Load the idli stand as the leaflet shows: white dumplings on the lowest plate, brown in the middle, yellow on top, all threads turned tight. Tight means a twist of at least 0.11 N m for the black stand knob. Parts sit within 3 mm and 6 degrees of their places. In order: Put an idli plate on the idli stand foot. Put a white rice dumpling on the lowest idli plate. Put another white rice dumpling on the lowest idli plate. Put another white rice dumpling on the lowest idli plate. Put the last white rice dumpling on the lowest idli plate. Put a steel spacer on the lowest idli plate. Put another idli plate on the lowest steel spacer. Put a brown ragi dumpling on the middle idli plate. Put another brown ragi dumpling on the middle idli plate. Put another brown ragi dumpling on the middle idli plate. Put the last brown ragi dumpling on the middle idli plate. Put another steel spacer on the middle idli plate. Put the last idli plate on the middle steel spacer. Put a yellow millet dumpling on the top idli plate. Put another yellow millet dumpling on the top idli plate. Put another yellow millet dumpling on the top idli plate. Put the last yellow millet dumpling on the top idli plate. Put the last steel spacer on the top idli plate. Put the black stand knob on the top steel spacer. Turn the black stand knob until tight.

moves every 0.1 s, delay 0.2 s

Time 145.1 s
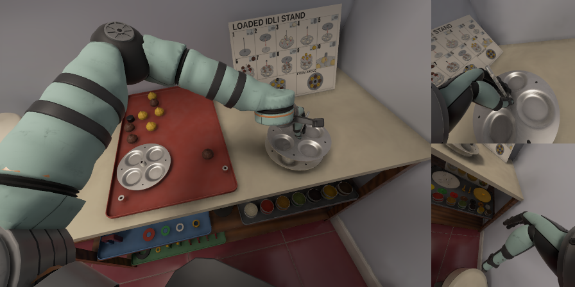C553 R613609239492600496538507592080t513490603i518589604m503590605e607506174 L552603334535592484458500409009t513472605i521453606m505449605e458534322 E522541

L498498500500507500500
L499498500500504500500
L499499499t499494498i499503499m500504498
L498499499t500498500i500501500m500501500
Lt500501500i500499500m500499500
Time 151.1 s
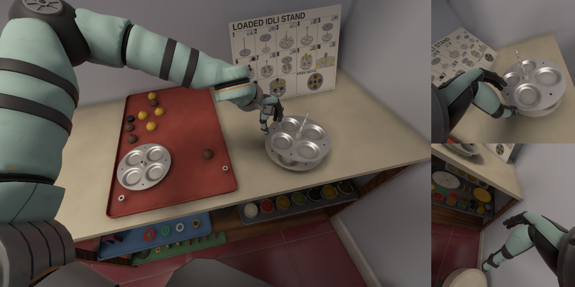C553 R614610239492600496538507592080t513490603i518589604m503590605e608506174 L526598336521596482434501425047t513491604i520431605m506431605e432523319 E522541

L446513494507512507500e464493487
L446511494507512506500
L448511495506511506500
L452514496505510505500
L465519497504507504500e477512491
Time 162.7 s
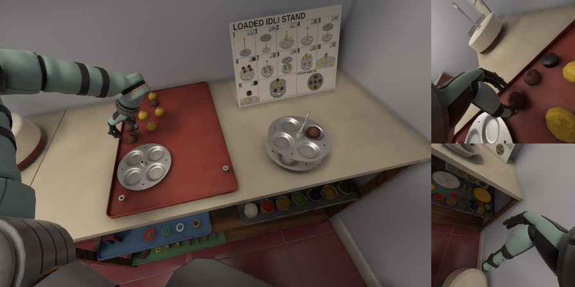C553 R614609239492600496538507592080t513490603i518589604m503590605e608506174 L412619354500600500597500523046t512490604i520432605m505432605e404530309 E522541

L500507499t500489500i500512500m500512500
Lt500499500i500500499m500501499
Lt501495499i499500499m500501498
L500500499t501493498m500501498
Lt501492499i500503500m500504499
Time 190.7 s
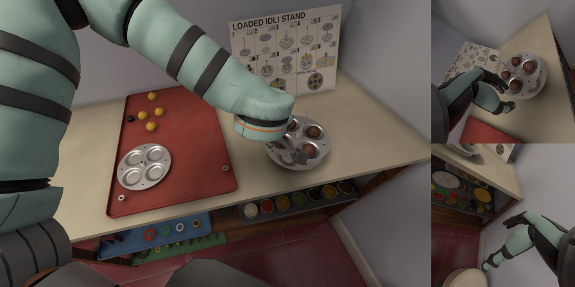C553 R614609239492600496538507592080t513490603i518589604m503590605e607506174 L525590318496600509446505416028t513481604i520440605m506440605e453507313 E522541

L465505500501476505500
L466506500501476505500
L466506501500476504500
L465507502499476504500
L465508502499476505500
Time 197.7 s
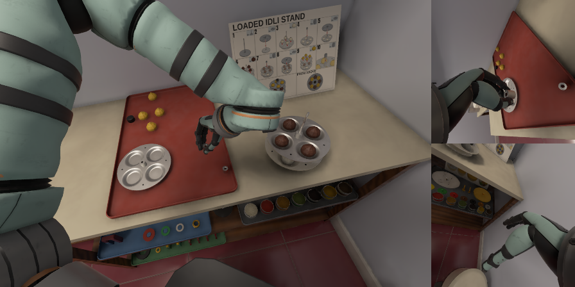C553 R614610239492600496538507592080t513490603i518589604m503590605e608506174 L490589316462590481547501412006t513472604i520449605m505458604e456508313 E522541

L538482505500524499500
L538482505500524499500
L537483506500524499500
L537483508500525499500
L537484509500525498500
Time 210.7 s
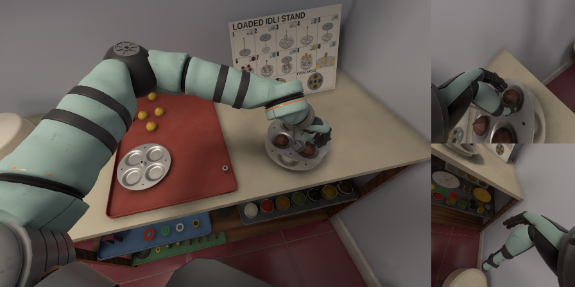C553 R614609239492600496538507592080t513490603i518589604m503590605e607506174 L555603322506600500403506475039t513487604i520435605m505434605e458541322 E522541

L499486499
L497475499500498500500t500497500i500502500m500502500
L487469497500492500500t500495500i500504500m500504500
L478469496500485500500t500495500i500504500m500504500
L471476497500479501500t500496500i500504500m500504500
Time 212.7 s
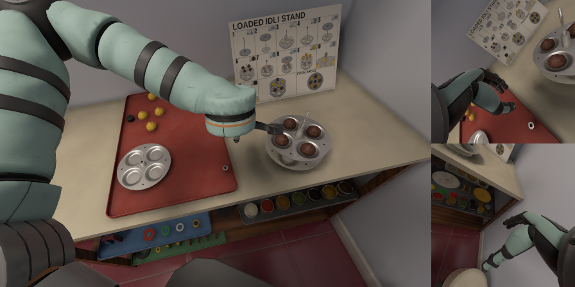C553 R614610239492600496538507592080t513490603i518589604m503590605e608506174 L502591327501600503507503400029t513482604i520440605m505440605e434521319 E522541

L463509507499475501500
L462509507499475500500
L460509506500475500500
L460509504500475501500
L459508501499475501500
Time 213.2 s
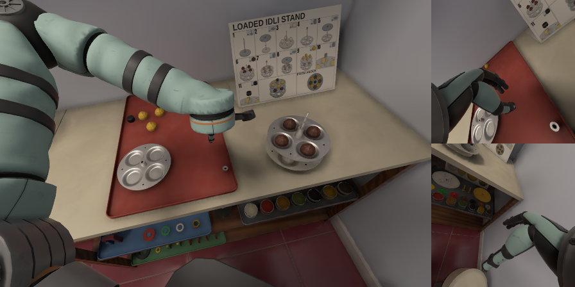C553 R614610239492600496538507592080t513490603i518589604m503590605e608506174 L482596331500600502552502415029t513482604i520440605m505440605e425524317 E522541

L458507500499475500500
L457507498500475500500
L456506495500475501500
L455506492499476500500
L455507491499476500500
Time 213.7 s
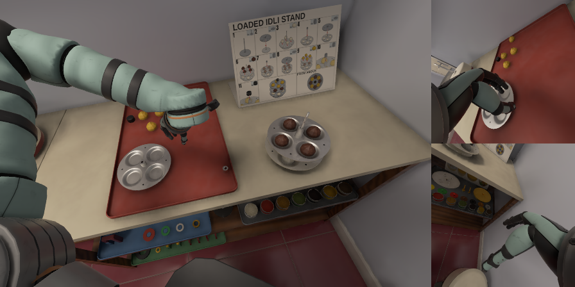C553 R614610239492600496538507592080t513490603i518589604m503590605e608506174 L459601331500600501586501448029t513482604i520440605m505440605e412526313 E522541

L455508490499476500500
L457510489500477500500
L465515490500482500500
L476519492500488500500
L488512495500494501500
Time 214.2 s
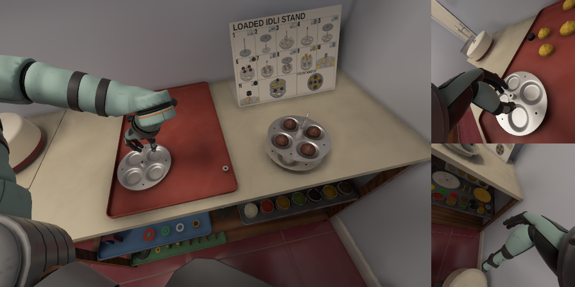C553 R614610239492600496538507592080t513490603i518589604m503590605e608506174 L436606326500600500600500490029t513482604i520440605m505440605e396530303 E522541

L496503498
hold
hold
hold
hold
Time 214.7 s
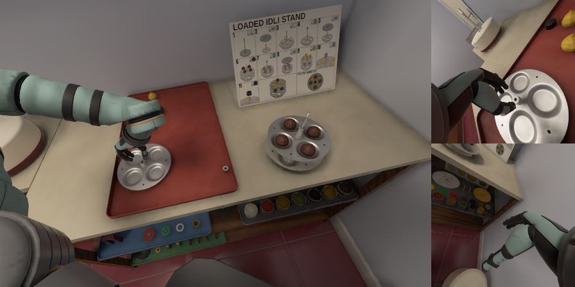C553 R614610239492600496538507592080t513490603i518589604m503590605e608506174 L431611325500600500600500498029t513482604i520440605m505440605e395531303 E522541

hold
L501499500
hold
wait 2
L500509499
L500518499t500498500i500502500m500502500
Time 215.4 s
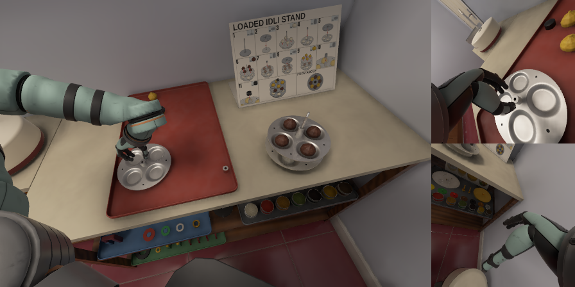C553 R614610239492600496538507592080t513490603i518589604m503590605e608506174 L431611325500600500600500498029t513482604i520440605m505440605e395531303 E522541

L500519499t500496500i500504500m500504500
L500515499
L499507499t500496500i500504500m500504500
Lt500497500i500504500m500504500
Lt500497500m500504500
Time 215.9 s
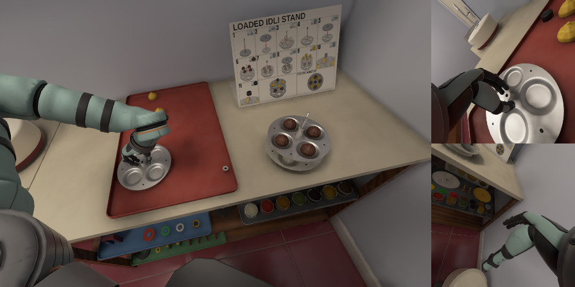C553 R614610239492600496538507592080t513490603i518589604m503590605e608506174 L432620325499600500600501498023t513478604i520443605m505443605e397536306 E522541

Lt500497500i500504500m500504500
Lt500497500i500504500m500504500
Lt500496500i500504500m500504500
Li500499500m500504500
Lt499500500i500501500m501500500
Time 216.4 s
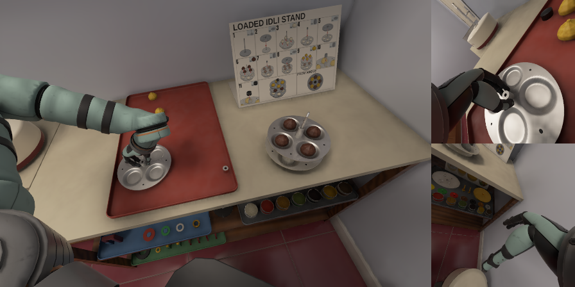C553 R614610239492600496538507592080t513490603i518589604m503590605e608506174 L431620325500600500600500498013t513475604i520448605m505449605e397536306 E522541

Lt500496499i500502499m500501499
Lt500494498i499504499
Lt501495499i499503500m500502499
Lm500502499
Li500503499
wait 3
L500489499
L501479500500501500500
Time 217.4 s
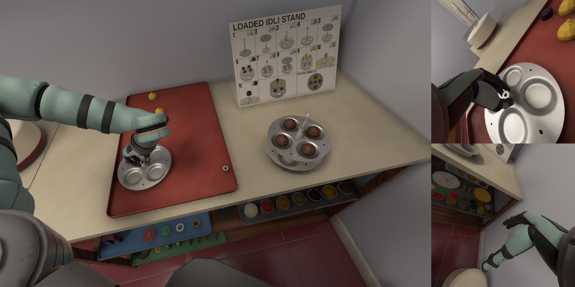C553 R614610239492600496538507592080t513490603i518589604m503590605e608506174 L431620325500600500600500498012t513474604i520449605m505450605e397536306 E522541

L510472503500505500500
L521468506500511500500t501495498
L535470510500517500500t501494498
L545476512500521500500t501493498i499503499m500503499
L549479510500523500500i499504499
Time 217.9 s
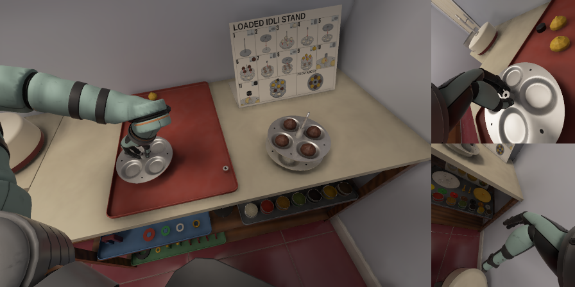C553 R614610239492600496538507592080t513490603i518589604m503590605e608506174 L438607327500600500599500486011t513473604i520449605m505450605e401529307 E522541

L550479506500524500500
L550479502500524499500
L550478499500524499500
L550477496500524499500
L550477494500524499500
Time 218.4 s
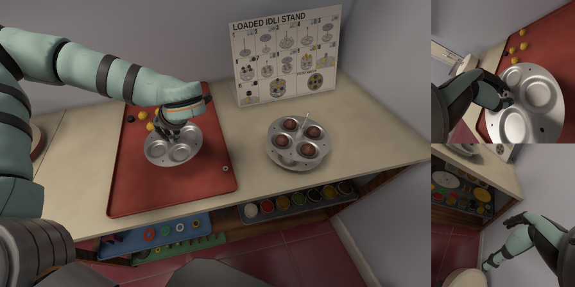C553 R614610239492600496538507592080t513490603i518589604m503590605e608506174 L466596331500600500583500445011t513473604i520448605m505450605e420523315 E522541

L550477495500524499500
L551477496500524499500
L551478497500523499500
L550478498501523499500
L549479500501524499500e526497500
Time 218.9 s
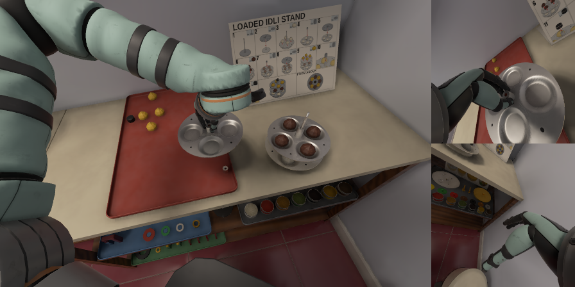C553 R614610239492600496538507592080t513490603i518589604m503590605e608506174 L494584329499600500550500413011t513473604i520448605m505450605e438515317 E522541

L546480502500523499500
L540482502500519499500
L531484502500516499500
L517490501500509498500
hold
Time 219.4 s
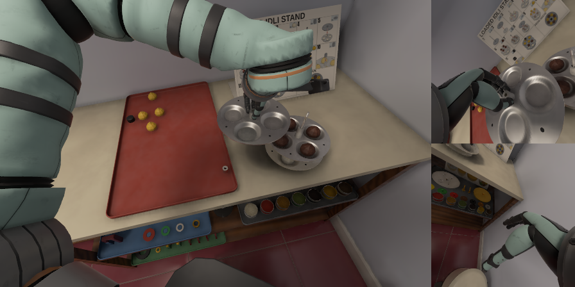C553 R614610239492600496538507592080t513490603i518589604m503590605e608506174 L520574329499600500512500401011t513473604i520448605m505450605e451513316 E522541

hold
hold
L499498500
L499498500500500500500
L505498500
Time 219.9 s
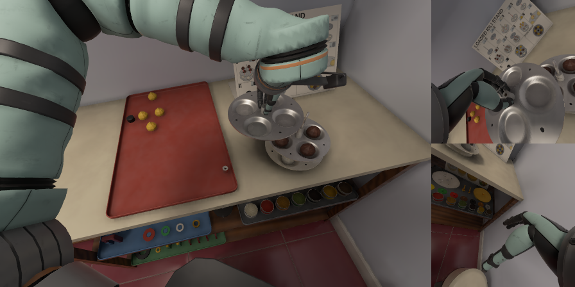C553 R614610239492600496538507592080t513490603i518589604m503590605e608506174 L523573330501600500506500400011t513473604i520448605m505450605e451513316 E522541

L515499502501501500500
L526500504
L535500505501501500500
L537499505502502500500
L533498504
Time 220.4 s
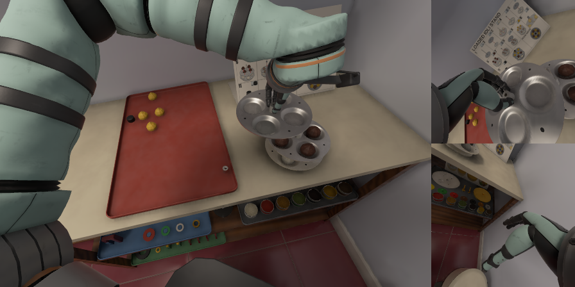C553 R614610239492600496538507592080t513490603i518589604m503590605e608506174 L532573331500600501505501400011t513473604i520448605m505450605e462515315 E522541

L526498503501501499500
L520499502501501499500
L516499502
L513499502501501499500
L509501501
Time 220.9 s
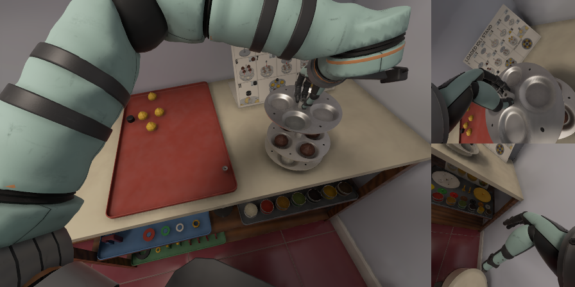C553 R613610239492600496538507592080t513490603i518589604m503590605e607506174 L548574334499600502503502400011t513473604i520448605m505450605e475517311 E522541

L505503500
L502504500
L500505500e504509502
L499506499
L498506499
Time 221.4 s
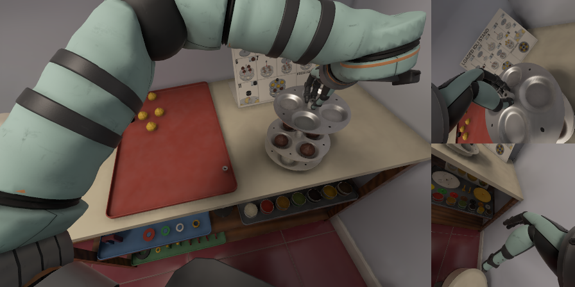C553 R613610239492600496538507592080t513490603i518589604m503590605e607506174 L552576335500600503503503400011t513473604i520448605m505450605e478520311 E522541

L498504499
hold
Lt499493498
hold
hold
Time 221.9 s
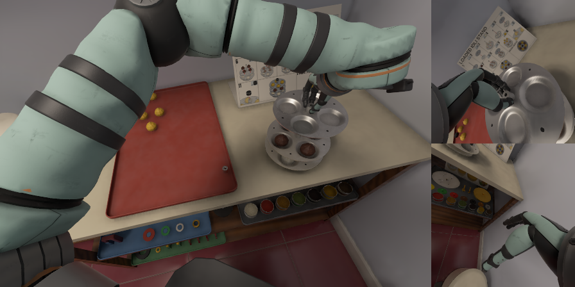C553 R613610239492600496538507592080t513490603i518589604m503590605e607506174 L552579334500600503503503400011t513473604i520448605m505450605e478521312 E522541

hold
hold
L498498499
hold
L498498500
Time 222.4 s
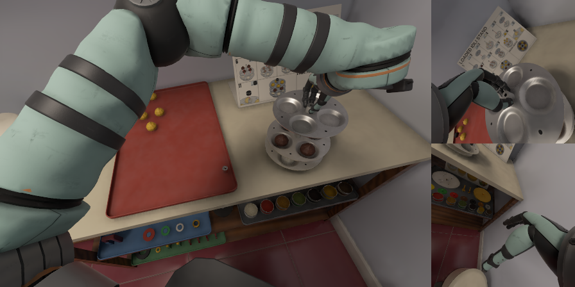C553 R613610239492600496538507592080t513490603i518589604m503590605e607506174 L552579334500600503503503400011t512473604i520449605m505450605e478521312 E522541

hold
hold
L498506499500499500500t501493498
L498515499500498500500
L499520499500498500500
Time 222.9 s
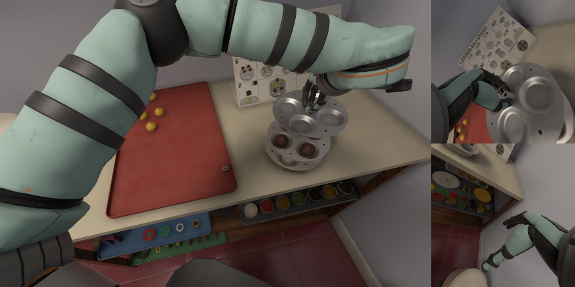C553 R613610239492600496538507592080t513490603i518589604m503590605e607506174 L551580334500600503503503400011t512473604i520449605m505450605e478522312 E522541

L499522499500497500500
L498519500
L498513499501499500500
L498505499501499500500
hold
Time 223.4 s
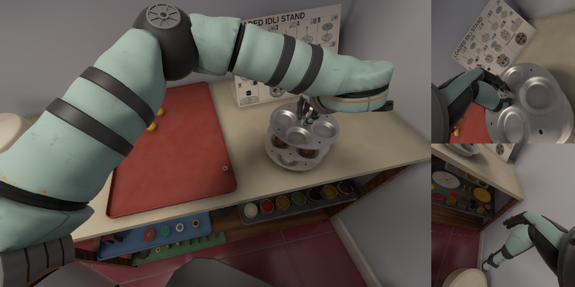C553 R613610239492600496538507592080t513490603i518589604m503590605e607506174 L551591334499600503507503400011t513473604i520448605m505451605e480528312 E522541

hold
L498499500t501495499m500502500
Lt500498500i500501500m500501500
Lt500501500i500499500m500499500
Lt500501500i500498500m500498500
Lt500502500i500498500m500497500
Lt500502500i500497500m500497500
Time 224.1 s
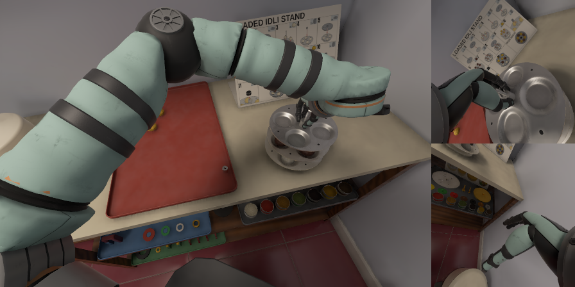C553 R613610239492600496538507592080t513490603i518589604m503590605e607506174 L551592335499600504508504400013t513475604i520447606m505450605e481528313 E522541

Lt500505500i500495500m500493500
L499498499
Li500497500
Lm500498500
hold
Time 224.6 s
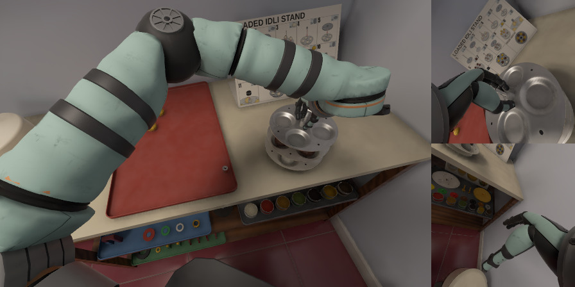C553 R613610239492600496538507592080t513490603i518589604m503590605e607506174 L551592334499600504508504400025t513480604i520442606m506442605e481528312 E522541

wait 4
L499497499
hold
hold
L498499500
hold
hold
L499486499
L497474499t500503500i500497500m500497500
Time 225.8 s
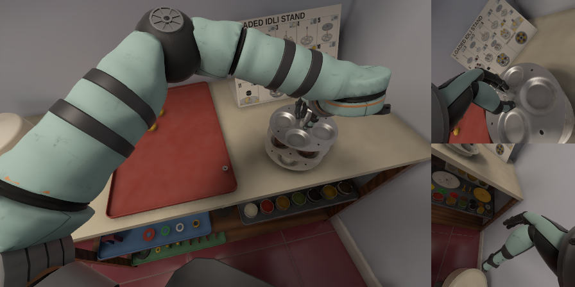C553 R613610239492600496538507592080t513490603i518589604m503590605e607506174 L551592335499600504508504400025t513480604i520442606m506442605e481528312 E522541

L484472503499498500500t500508500i500492500m500492500e486486503
L470477508499497500500t500510500i500490500m500490500e473488509
L455491515500495500500
L445504520500494500500
L441510521499493500500
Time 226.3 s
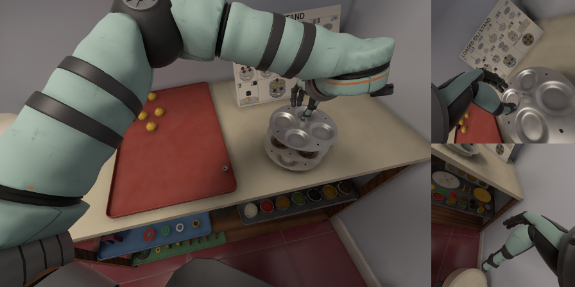C553 R613609239492600496538507592080t513490603i518589604m503590605e607506174 L543581337500600503511503401041t513487604i520433606m506433605e469521316 E522541

L441513520499493500500
L442514520499493501500
L442514521499493501500e454511505
L442513521499493501500
L442513522500493500500
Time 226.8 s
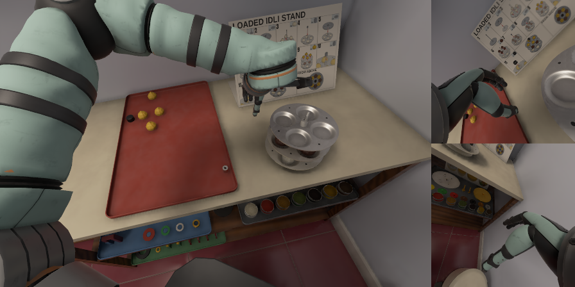C553 R614609238492600496538507592080t513490603i518589604m503590605e607506174 L512587348500600502523502403046t513490604i520431606m506431605e442523320 E522541

L442512522500493500500
L442512521499493500500
L443512521499493500500
L443511521500494501500
L443511521500494501500
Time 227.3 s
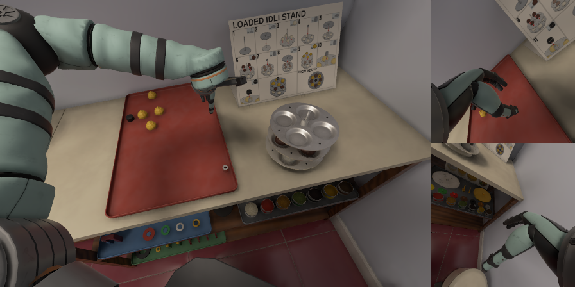C553 R614609238492600496538507592080t513490603i518589604m503590605e607505173 L480594360500600501536501407046t513490604i520431606m506431605e418527316 E522541

L442511521500493500500
L442509520500494500500
L443508520500494500500
L443509520500494500500
L443510519501494500500
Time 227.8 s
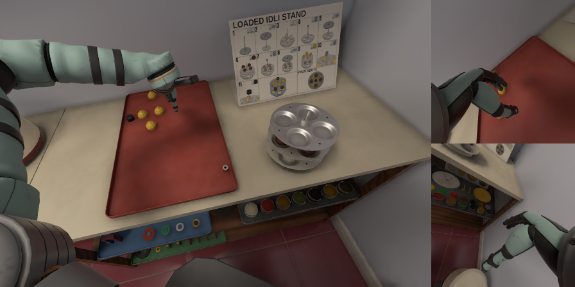C553 R614609238492600496538507592080t513490603i518589604m503590605e607505173 L448601372500600500546500411046t513490604i520431606m506431605e402530308 E522541

L444512518501495500500
L449514517500495500500
L461517513500496500500
L475520508501498500500
L489513503501499500500
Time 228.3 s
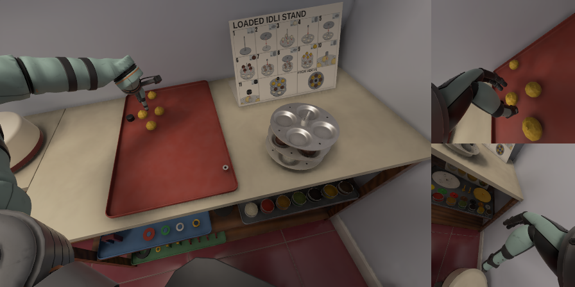C553 R614609238492600496538507592080t513490603i518589604m503590605e607505173 L419608383500600499555499417046t513490604i520431606m506431605e396535304 E522541

hold
hold
hold
L500498499
hold
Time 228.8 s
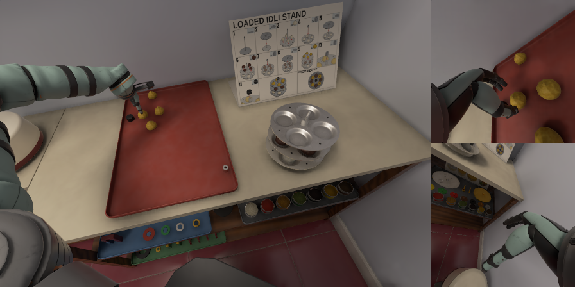C553 R614609238492600496538507592080t513490603i518589604m503590605e607505173 L414613384500600500556500417046t513490604i520431606m506431605e396537304 E522541

hold
L501499499
hold
L501498499
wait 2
L500509499
L500519499t500496500i500503500m500503500
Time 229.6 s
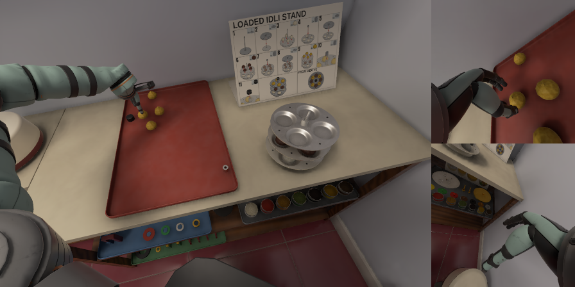C553 R614609238492600496538507592080t513490603i518589604m503590605e607505173 L415613384500600500556500417046t513490604i520431606m506431605e396537305 E522541

L500519499t500490500i500508500m500508500
L500514499t500487500i500512500m500512500
L500507499t500489500i500513500m500512500
Lt500499500i499501500m500499500
Lt501495499i499501499m500500499
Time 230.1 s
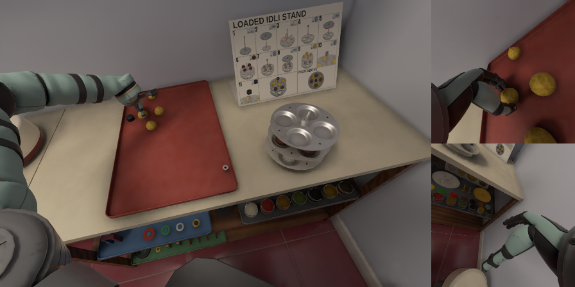C553 R614609238492600496538507592080t513490603i518589604m503590605e607505173 L415622384500600500556500417033t513484605i521438606m506438606e398541306 E522541

Lt501493498
Lt501490498i499505499m500505499
Li499506499
Lt501492499
hold
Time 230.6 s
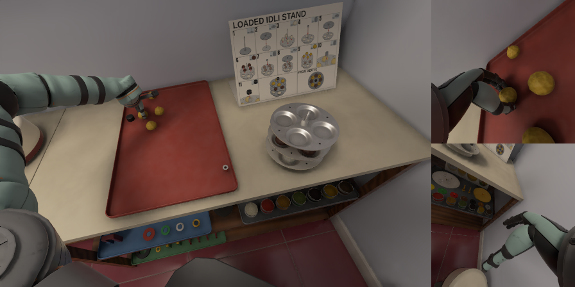C553 R614609238492600496538507592080t513490603i518589604m503590605e607505174 L415622384500600500556500417030t513482604i520439605m506439605e398541307 E522541

hold
L500488499
L502477498
L513471493500501500500
L526471487500503500500e501485499
L540476482500504500500e505486502
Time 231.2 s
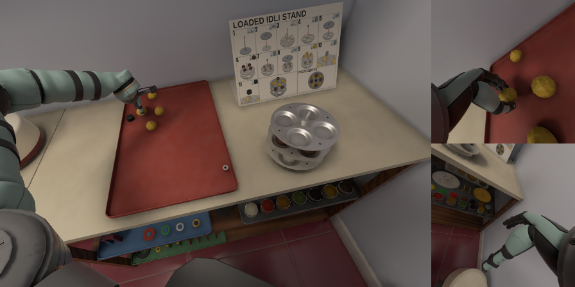C553 R614609238492600496538507592080t513490603i518589604m503590605e607505173 L417614383500600500556500417028t513481604i520440605m506440605e396537305 E522541

L551482477500504500500
L555486475500504500500
L555488475499504500500
L555488475499504500500
L556488474499504500500
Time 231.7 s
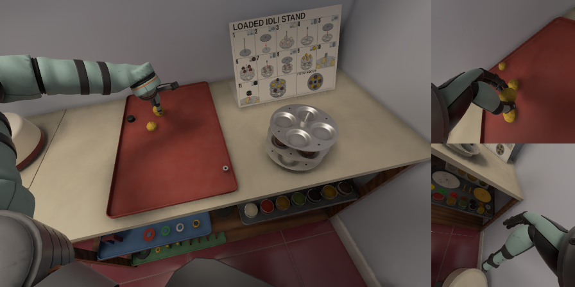C553 R614610239492600496538507592080t513490603i518589604m503590605e608506174 L444606372500600500549500413028t513481604i520440605m506440605e401532308 E522541

L555487473500504500500t499493499
L554486473500504500500
L554486474499504500500
L554485474499503500500
L553485473500503499500
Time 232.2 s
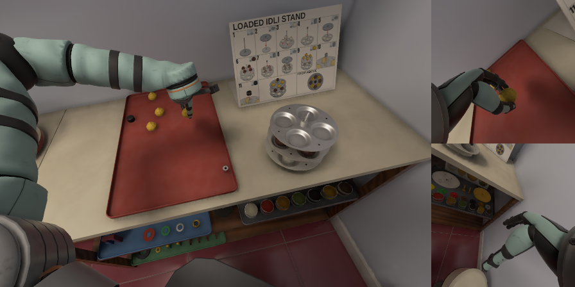C553 R614609239492600496538507592080t513490603i518589604m503590605e608506174 L474599358500600500543500410028t512481605i520440605m506440605e417529316 E522541

L552484473500504499500
L552484473499504500500
L553484474499504500500
L553484474500504500500
L552484473500504499500
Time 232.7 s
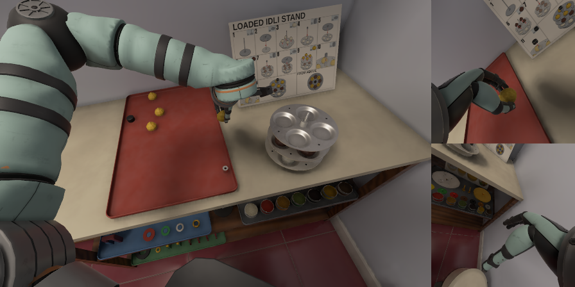C553 R614610239492600496538507592080t513490603i518589604m503590605e608506174 L504592344500600500536500407028t512481605i520440605m506440605e442524320 E522541

L552484473500505499500
L551485474500505499500
L551488474500505499500
L548492475500505499500
L537502481500505499500t502493499i500503500m499504499
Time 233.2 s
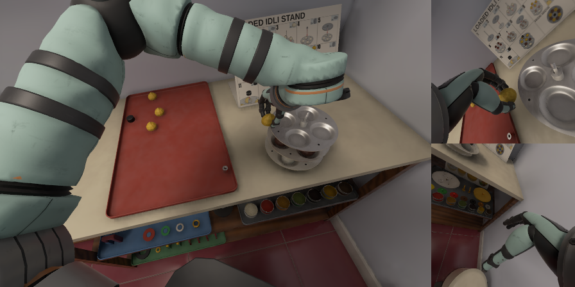C553 R614610239492600496538507592080t513490603i518589604m503590605e607506174 L534584329500600500528500404028t512481605i520440605m506440605e469520315 E522541

L524510488
L511508494500502499500
hold
hold
hold
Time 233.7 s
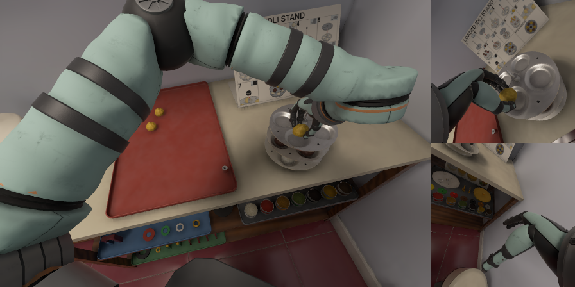C553 R613610239492600496538507592080t513490603i518589604m503590605e607506174 L546587323500600499523500403028t513481605i520440606m505440605e480523311 E522541

hold
Lt499494498
hold
L498499500
hold
L498498500
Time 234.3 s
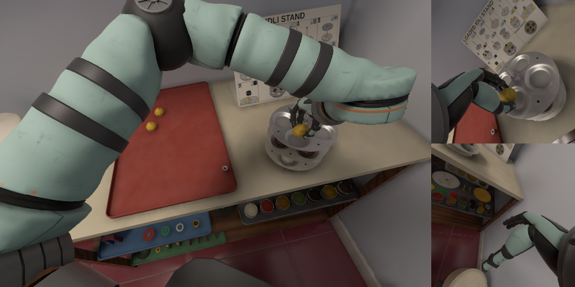C553 R613610239492600496538507592080t513490603i518589604m503590605e607506174 L546587323500600500523500403028t513481604i520440606m505440605e479523311 E522541

hold
hold
L499506499e503510502
L500513499
L500514500
L499510500t500495499m500502499
